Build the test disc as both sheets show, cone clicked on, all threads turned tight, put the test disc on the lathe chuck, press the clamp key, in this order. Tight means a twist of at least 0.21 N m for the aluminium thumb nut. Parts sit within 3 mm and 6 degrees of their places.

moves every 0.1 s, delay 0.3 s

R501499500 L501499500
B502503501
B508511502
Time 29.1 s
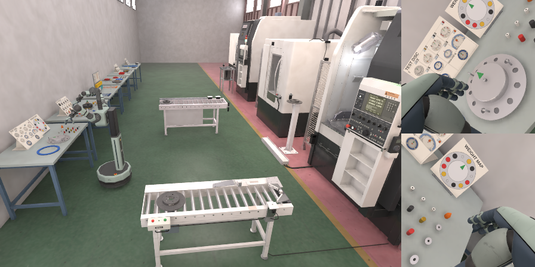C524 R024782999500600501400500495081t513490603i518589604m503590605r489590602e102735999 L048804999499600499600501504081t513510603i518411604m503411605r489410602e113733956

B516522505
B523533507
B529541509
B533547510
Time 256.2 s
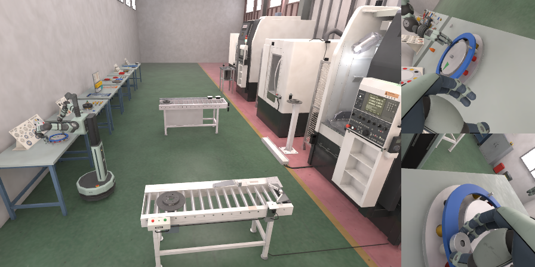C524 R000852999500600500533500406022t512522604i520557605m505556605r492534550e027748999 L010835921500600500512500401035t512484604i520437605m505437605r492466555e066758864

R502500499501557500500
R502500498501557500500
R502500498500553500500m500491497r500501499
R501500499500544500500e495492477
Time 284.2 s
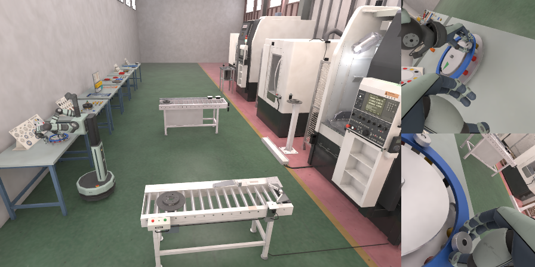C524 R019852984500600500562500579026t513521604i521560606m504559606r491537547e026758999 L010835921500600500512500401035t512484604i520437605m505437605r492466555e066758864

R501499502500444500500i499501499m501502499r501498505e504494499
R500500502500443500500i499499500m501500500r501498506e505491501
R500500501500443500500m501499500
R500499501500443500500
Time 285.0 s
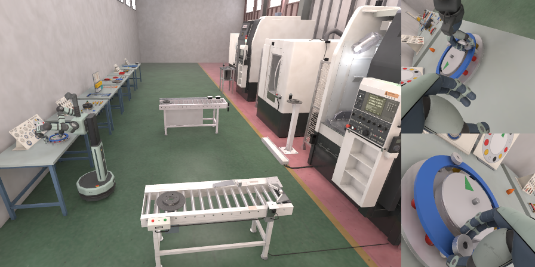C524 R019852984500600501417500555035t513516604i520563606m505563605r492533555e035746996 L010835921500600500512500401035t512484604i520437605m505437605r492466555e066758864

R500499501499464500500
R501499500499469500500
R502500501500470500500
R501500501500470500500
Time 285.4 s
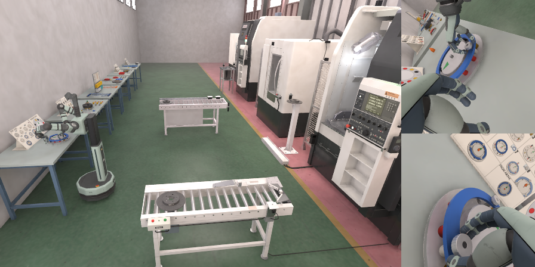C524 R019852984501600501401501490035t513516604i520563606m505563605r492533555e031744999 L010835921500600500512500401035t512484604i520437605m505437605r492466555e066758864

R501499501500471500500
R500499501500471500500
R501499501500468500500
R501499501499462500500
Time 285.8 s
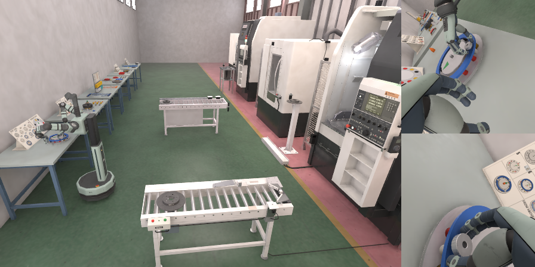C524 R019852984500600501415501447035t513516604i520563606m505563605r492533556e024749999 L010835921500600500512500401035t512484604i520437605m505437605r492466555e066758864

R501499500499457500500
R501499500500452500500
R500499500500447500500
R500499500500443500500e491499481
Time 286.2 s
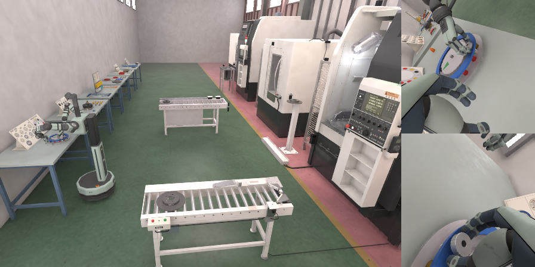C524 R019852984500600500450500414035t513516604i520563606m505563605r492533556e026758999 L010835921500600500512500401035t512484604i520437605m505437605r492466555e066758864

R502499501500442500500
R502499501500443500500
R502499500500443499500
R502499500501443499500
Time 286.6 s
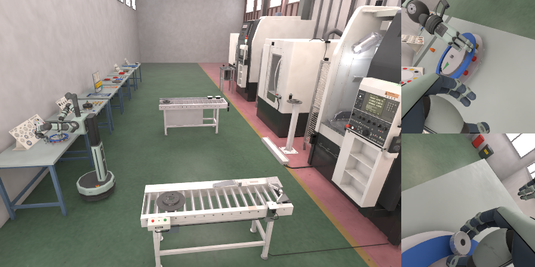C524 R019852984500600500525500403035t513516604i520563606m505563605r492533556e025760999 L010835921500600500512500401035t512484604i520437605m505437605r492466555e066758864

R502499500500443500500
R502499500500449500500
R502499500500459500500
R502500501500473500500e513493457
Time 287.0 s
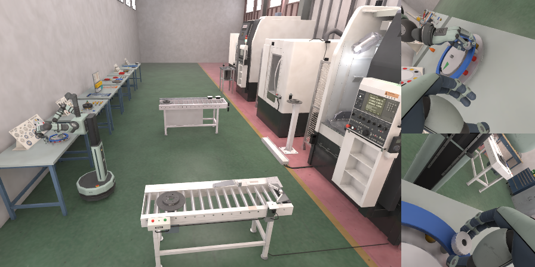C524 R019852984500600500590500457035t513516604i520563606m505563605r492533556e021754999 L010835921500600500512500401035t512484604i520437605m505437605r492466555e066758864

hold
R500499503500498500500
R500500502
R501500501i500499500
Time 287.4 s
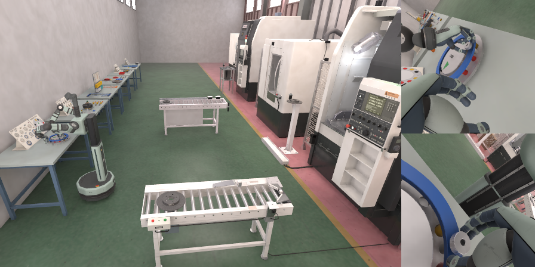C524 R019852984500600500598500518035t513516604i520563606m505563605r492533556e026749999 L010835920500600500512500401035t512484604i520437605m505437605r492466555e066758864

R502499500500501500500t500503500i500496500m500496500
R502499500500502500500t500507500i500494500m500493500
R502499501500502500500t500510500i500494500m500490500
Rt500504500i500499500m500495500
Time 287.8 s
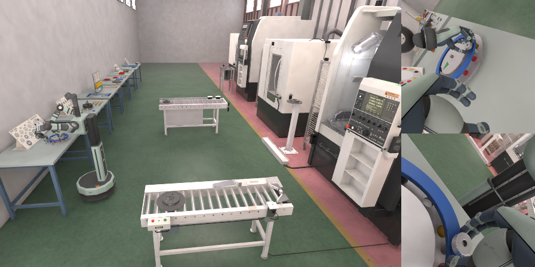C524 R019852984500600500598500520034t513516604i520562606m505563605r492533556e026749999 L010835921500600500512500401035t512484604i520437605m505437605r492466555e066758864

R500499501500501500500t500503499i500497499m500499499e501500497
Rt501512497i499493498m500495498r500500498e501500496
R501500501500508501500t502519494i499489497m499491496
R501500501500519501500r500500497
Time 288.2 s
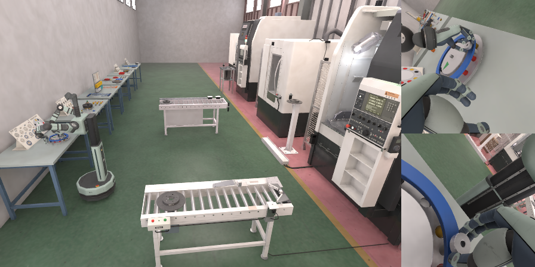C524 R019852984500600500598500518025t513520605i520558606m505557606r492533556e026749999 L010835921500600500512500401035t512484604i520437605m505437605r492466555e066758864

R501499501499533500500t502519494i499488497m499490496
R501499502499546500500t502519494i498488497r500500498
R501500502500553500500r500500498
R501500501500556500500r500500498
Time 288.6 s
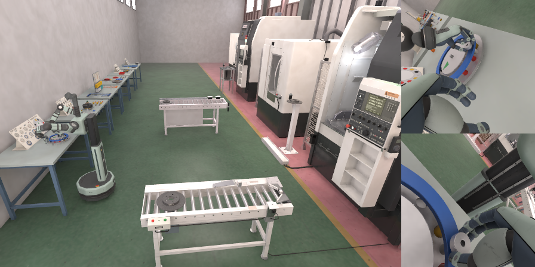C524 R019852984500600501600500503023t513522604i520558605m505557605r492534554e025749999 L010835920500600500512500401035t512484604i520437605m505437605r492466555e066758864

R501500501500557501500t503522493i498487496m500490496r500500498
R501500500500557501500r500500498
R501500500500557500500r500500498
R501500500499557500500t504522493r500501498e509506527
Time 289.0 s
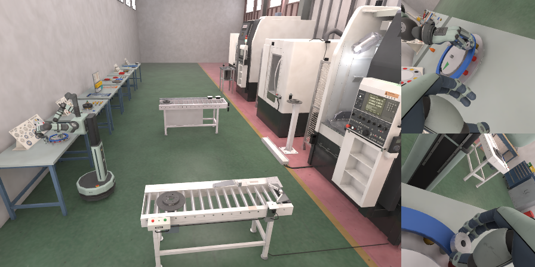C524 R019852984500600500567500425023t512522604i520557605m504556605r492534551e024753999 L010835921500600500512500401035t512484604i520437605m505437605r492466555e066758864

R500500500500554500500
R500500500500550500500
R500500499500546501500
R501500499500539501500m501491497r499501499
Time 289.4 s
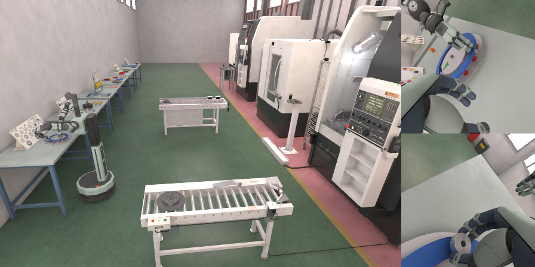C524 R019852984500600500497500400022t512521604i521556605m504556604r492534549e027755999 L010835921500600500512500401035t512484604i520437605m505437605r492466555e066758864

R501500499501532501500
R500501499501530500500e501480436
R500501499500530500500
R500500500500529501500
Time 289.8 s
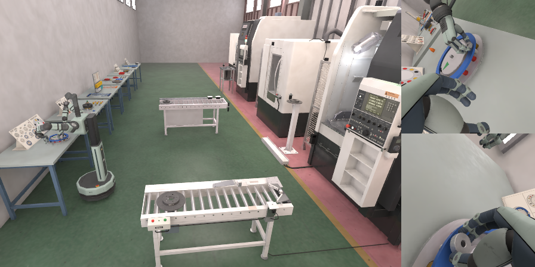C524 R019852985500600500430500428022t512521604i521556605m505556605r492535548e026747999 L010835921500600500512500401035t512484604i520437605m505437605r492466555e066758864

R500500500501529501500t506523493r500501500e518492429
R500500500501530501500e514502444
R500500500500535501500e506512460
R499500500500546501500e499519469
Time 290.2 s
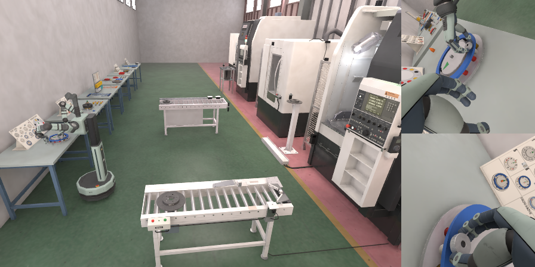C524 R019852984501600500409500460023t511521604i521556605m506556605r491535547e029741999 L010835921500600500512500401035t512484604i520437605m505437605r492466555e066758864

R499500500500555501500
R500500499501558501500
R500500499501558500500
R500500500500558500500t506524492i497489497
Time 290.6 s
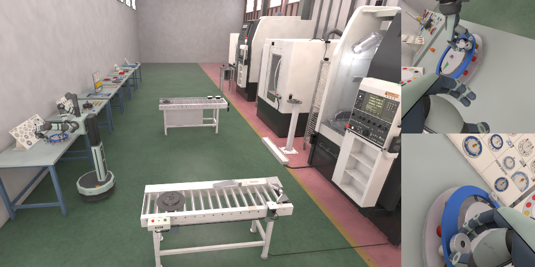C524 R019852984501600500401501513023t512521605i521556605m506556605r491536547e033745999 L010835921500600500512500401035t512484604i520437605m505437605r492466555e066758864

R500500500500558500500
R501500500500558500500e494514496
R501500500500558500500
R500500499500558500500e489513507
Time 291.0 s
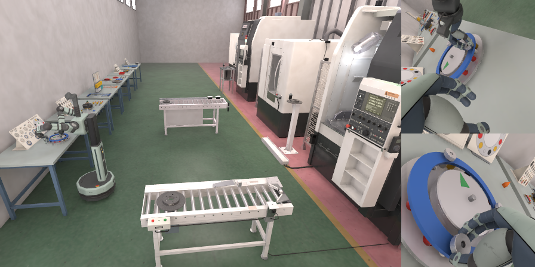C524 R019852984500600500445500584023t511521604i521556605m505556605r491536547e033750994 L010835920500600500512500401035t512484604i520437605m505437605r492466555e066758864

R500500500500554500500e487511513
R500499500500544499500
R500500500499531499500e488508517
R500500500499515500500
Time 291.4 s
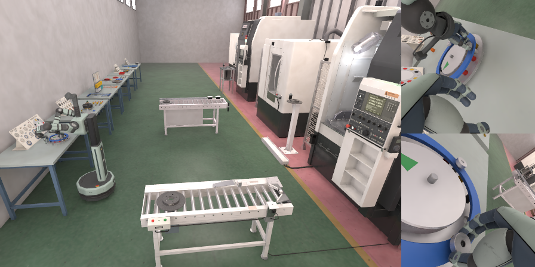C524 R019852984500600500529500596023t513521604i520557605m505556605r491536547e029756995 L010835920500600500512500401035t512484604i520437605m505437605r492466555e066758864

hold
hold
hold
R500499501500499500500t503513496i499492498m500494498
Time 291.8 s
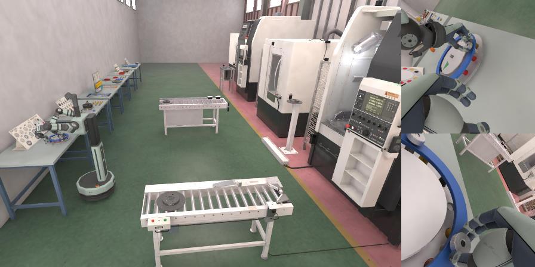C524 R019852984500600500569500573023t513521604i520557606m505556605r491536547e024758999 L010835921500600500512500401035t512484604i520437605m505437605r492466555e066758864

R500499501500498500500t500501500i500499500m500499500
R500500501500498500500t500499500i500501500m500501500
R500500501499497500500
R500500501499488499500t500499500i500501500m500501500
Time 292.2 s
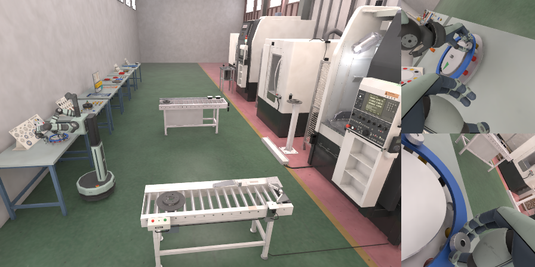C524 R019852984500600501569500573023t513521604i520558606m505556605r491536547e025758999 L010835921500600500512500401035t512484604i520437605m505437605r492466555e066758864

R501500500500478499500
R502499500500464500500t500496500i500504500m500504500
R502499501500452501500t500496500m500505500r500499504e517489481
R501500502500446500500m500505499e508495491
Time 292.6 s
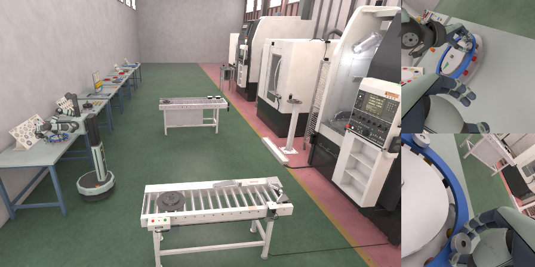C524 R019852984500600500562500579027t513520604i520559606m505559605r491536547e026758999 L010835921500600500512500401035t512484604i520437605m505437605r492466555e066758864

R500500502500443500500t500499500m500501500r500499504e504495498
R500500502500443500500r500499504e504492502
R500499501500443500500i500499499r501499504e504489505
R500499500500443500500m500499500
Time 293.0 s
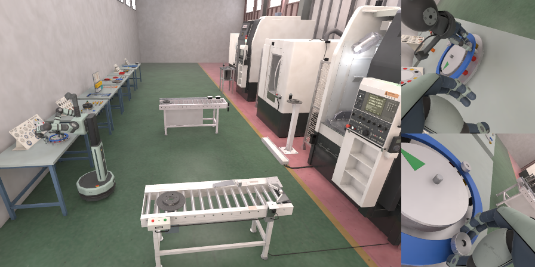C524 R019852984500600500489500599035t513516605i520563606m505564605r491535550e032753993 L010835920500600500512500401035t512484604i520437605m505437605r492466555e066758864

R501499500500443500500e498489514
R501500501499443500500
R500500501499445500500e484496538
R500500501499454500500e485497542
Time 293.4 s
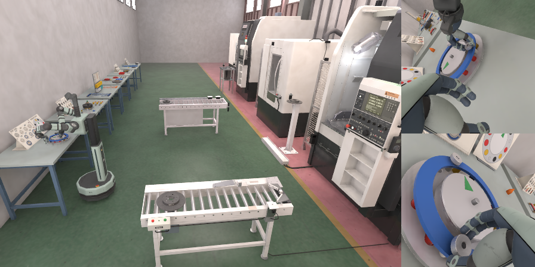C524 R019852984501600501423500564034t513516605i520562605m505563606r492534554e034748995 L010835921500600500512500401035t512484604i520437605m505437605r492466555e066758864

R500500501500464500500
R501499500500469500500
R502500500500470500500
R501500501500470500500
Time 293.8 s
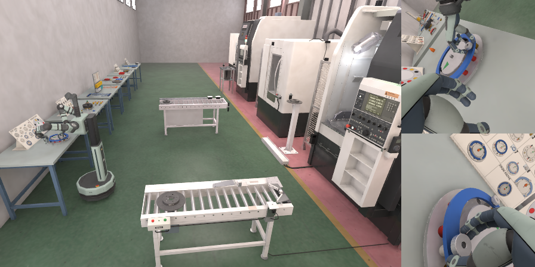C524 R019852984501600500401501490034t513516605i520562605m505563605r492534555e029746999 L010835921500600500512500401035t512484604i520437605m505437605r492466555e066758864

R500500502500471500500
R500499502499471500500
R501499501499468500500
R501499500500462500500e511525548
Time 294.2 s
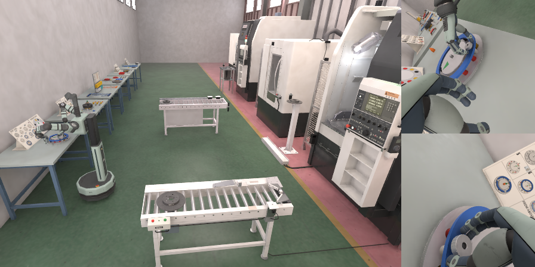C524 R019852984500600501418501442034t513516605i520562605m505563605r492534555e023753999 L010835921500600500512500401035t512484604i520437605m505437605r492466555e066758864

R501499500500458500500
R501499500500452500500
R501499500500446500500
R501499500500443500500
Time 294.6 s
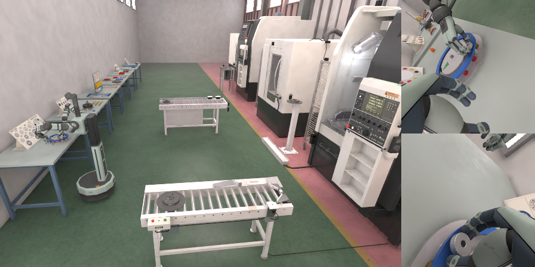C524 R019852984500600501450501413034t513516605i520562605m505563605r492534555e026761999 L010835921500600500512500401035t512484604i520437605m505437605r492466555e066758864

R501499500500443500500e486494466
R502499500500443499500
R503499500500442499500
R502499500500442500500
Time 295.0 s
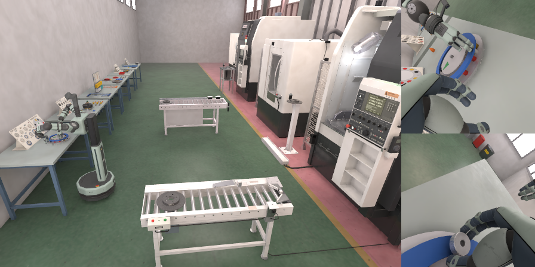C524 R019852984500600500525501403034t513516605i520562605m505563605r492534555e025762999 L010835921500600500512500401035t512484604i520437605m505437605r492466555e066758864

R502499500500443500500
R502500500500450499500
R502500501500459500500e515486435
R501499502500473500500
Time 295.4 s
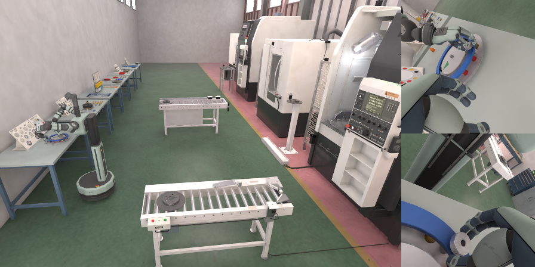C524 R019852984500600500591500458034t513516605i520562605m505563605r492534555e020756999 L010835921500600500512500401035t512484604i520437605m505437605r492466555e066758864

R501499502
R501500502500498500500
hold
Ri500501501m500499500
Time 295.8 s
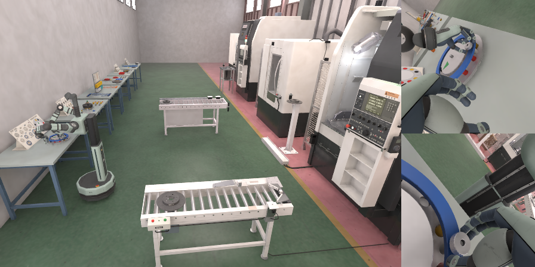C524 R019852984500600500598500518034t513516605i520562605m505563605r492534555e025749999 L010835920500600500512500401035t512484604i520437605m505437605r492466555e066758864

R501500500500501500500t500504500i500498501m500496500
R501500500500502500500t500507500i500494500m500495500e501500498
R501500501500502501500t500505500m500495500
R501499502500502501500t500504500i500494500m500495500
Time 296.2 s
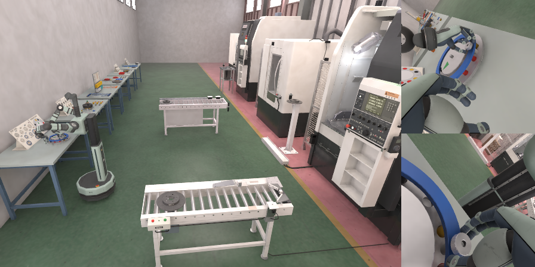C524 R019852984500600500598500520034t513516605i520562605m505563605r492534555e026749999 L010835921500600500512500401035t512484604i520437605m505437605r492466555e066758864

Rt500504499i500497499m500498499
R500500501500501500500t501513496i499494498m500494497r500500499
R500500501500508500500t502521493i499490497m500491496r500500498
R501499501500518500500t502522493i498488497m500490496
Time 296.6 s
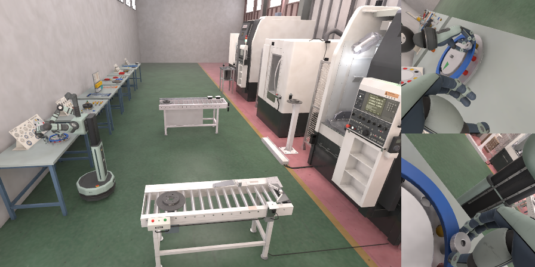C524 R019852984500600500599500517026t513520605i520559606m505558606r492534555e026749999 L010835921500600500512500401035t512484604i520437605m505437605r492466555e066758864

R501499501499532500500m499489496r500500498
R501499502499546500500i498488497r500500498
R501499502500554500500t503521493r500500498
R501499501500556500500r500500498
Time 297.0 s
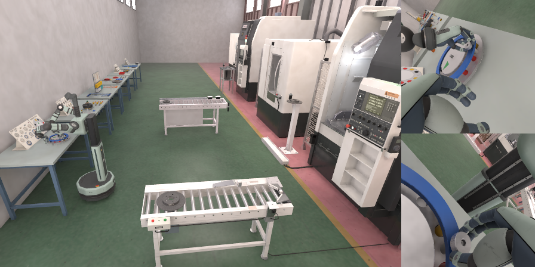C524 R019852984500600501600500504023t512522604i520558605m506558605r492534553e024750999 L010835920500600500512500401035t512484604i520437605m505437605r492466555e066758864

R501499500500557501500
R501500500500557501500r500500498
R501500500500557500500
R501500500499557500500
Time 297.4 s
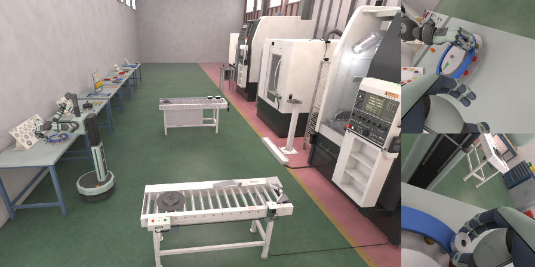C524 R019852984500600500575500433023t512522604i520558605m505557605r492534551e022754999 L010835921500600500512500401035t512484604i520437605m505437605r492466555e066758864

R501500499499554501500m500491497r499501498
R501500499500550500500e498496491
R500500499500546500500
R500500499501538501500
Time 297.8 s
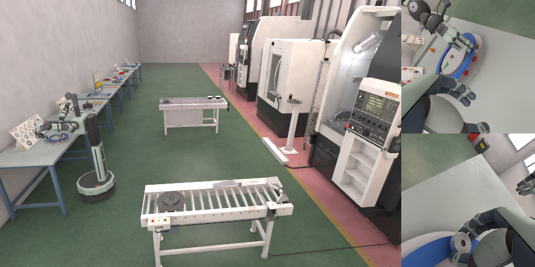C524 R019852984500600500497500400023t512522604i520557605m505556605r492534549e027756999 L010835921500600500512500401035t512484604i520437605m505437605r492466555e066758864

R500500499501532501500
R500501499501530500500
R500501499501529500500
R500500499501529501500e513484422
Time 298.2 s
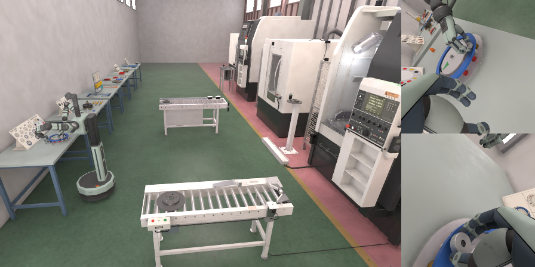C524 R019852985500600500435500424023t512522604i520557605m505556605r491535548e025752999 L010835921500600500512500401035t512484604i520437605m505437605r492466555e066758864

R500500499501530501500e515494429
R499500499500530501500t505523492r500501499
R499500500500535501500e513507453
R499500500501546501500e506515462
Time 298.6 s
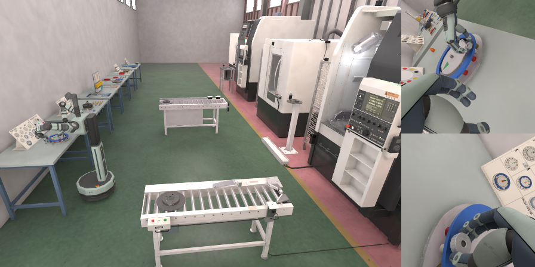C524 R019852984501600500409501459023t512521604i520557605m505556605r491535548e028743999 L010835921500600500512500401035t512484604i520437605m505437605r492466555e066758864

R499500500501555501500
R499500500501558501500e504514475
R500500500501558501500
R500500500500558500500
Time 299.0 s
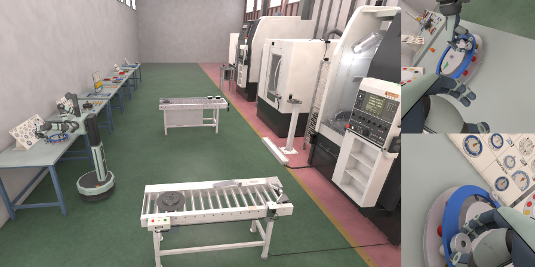C524 R019852984501600499401501513023t512521604i520557605m505556605r491536547e033745999 L010835921500600500512500401035t512484604i520437605m505437605r492466555e066758864

R500500500500558500500
R500500500501558500500e494514497
R501500500501558500500e495511499
R501499500500557500500
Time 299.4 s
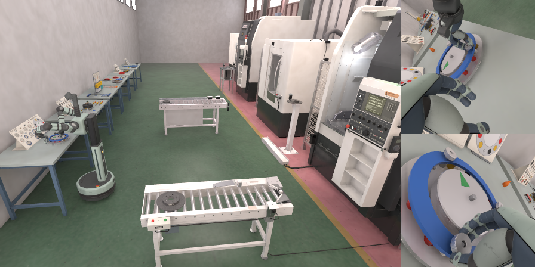C524 R019852984500600499446501584023t511521604i520557605m505556605r491536547e033750994 L010835920500600500512500401035t512484604i520437605m505437605r492466555e066758864

R500499500500553499500e486511514
R500499500500544499500
R500499500500530500500
R501499500500515500500t506522493m500490496
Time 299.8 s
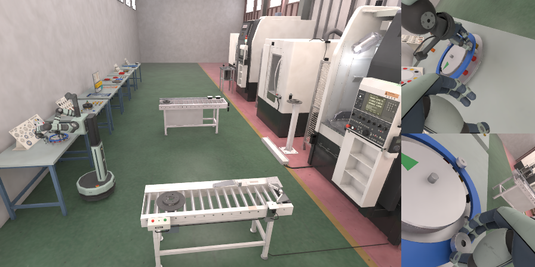C524 R019852984499600500529500596023t512522604i520557605m505557605r491536547e029756996 L010835920500600500512500401035t512484604i520437605m505437605r492466555e066758864

hold
hold
hold
R500499501499499500500t502512497i499493498m500494498
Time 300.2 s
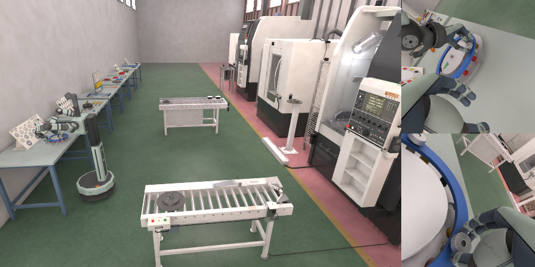C524 R019852984500600501569500573023t512522604i520558605m505557605r491536547e024759999 L010835921500600500512500401035t512484604i520437605m505437605r492466555e066758864

R500499501499497500500t500501500i500499500m500499500
Rt499499500i500501500m500501500
R500500501500497500500
R501500501500488500500t500500499i500501500m500501500
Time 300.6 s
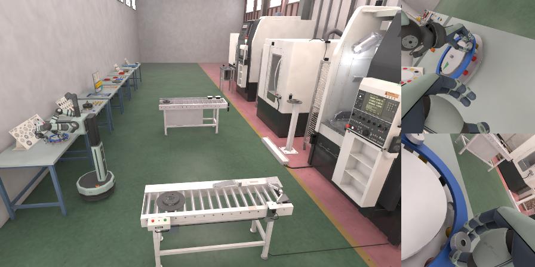C524 R019852984500600500569500573023t514522604i520558605m505557605r491536547e024759999 L010835920500600500512500401035t512484604i520437605m505437605r492466555e066758864

R501499501500477500500t500499500m500501500
R501499500500464500500t500496500i500504500m500504500
R502500500500452500500t500494500m501505499r500499504e518490478
R502500501500445500500t500496500i500502500r501497505e511493488
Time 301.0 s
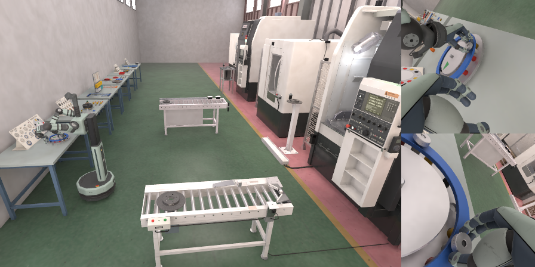C524 R019852984500600500562500579027t513520604i520560606m504559606r491536547e025758999 L010835921500600500512500401035t512484604i520437605m505437605r492466555e066758864

R501499502500443500500m501501500r500498506e506493497
R500499502500443500500m500499500r500499505e506490501
R500500502500443500500t500501500r500500504e504490504
R500499501500443501500m500499500
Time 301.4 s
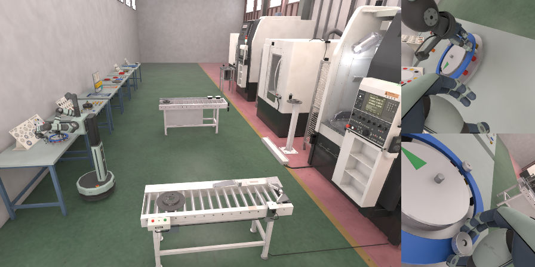C524 R019852984500600500499500600035t513516604i520563606m505564605r491535550e032754993 L010835920500600500512500401035t512484604i520437605m505437605r492466555e066758864

R500499500500443501500e500489513
R500500501500443500500
R500500501500445500500
R501499501500455500500
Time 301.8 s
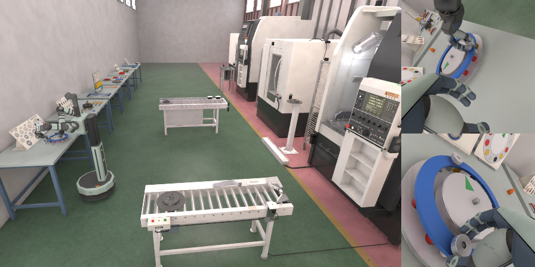C524 R019852984500600500423500563034t513516604i520563606m505563605r492534555e034748995 L010835921500600500512500401035t512484604i520437605m505437605r492466555e066758864

R501499501499465500500
R501500500499469499500e479510564
R501500500500470500500
R501500501500470500500
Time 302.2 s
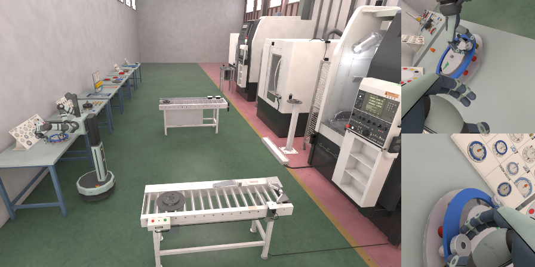C524 R019852984500600501401500490034t513516604i520563606m505563605r492534555e030745999 L010835921500600500512500401035t512484604i520437605m505437605r492466555e066758864

R501500502500470500500
R501499502500471500500
R501499501500469500500
R501499499500464500500e511523548
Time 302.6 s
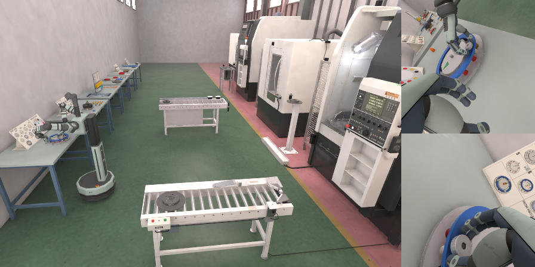C524 R019852984500600500415501447034t513516604i520563606m505563605r492534555e023751999 L010835921500600500512500401035t512484604i520437605m505437605r492466555e066758864

R500499500500460500500
R500499500500455500500
R501499500500449500500
R501499500499444500500
